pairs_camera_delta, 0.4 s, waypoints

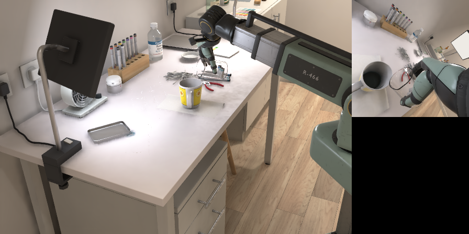R 125 -184 1440, 27 81 53, -29 -46 84, 64, tips 15 6 125, 21 85 125, 4 85 125, -12 80 122. Camera 687, -3 -87 -48

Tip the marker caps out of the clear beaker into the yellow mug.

position x=-27 y=-2 z=-11 rotation rx=+6.4 ry=+10.1 rz=-18.6 grip=-14 thumb thumb_x=+1 thumb_y=+23 thumb_z=-2 index index_x=+0 index_y=-13 index_z=-1 middle middle_x=+0 middle_y=-8 middle_z=-1 ring ring_x=+0 ring_y=-2 ring_z=+0
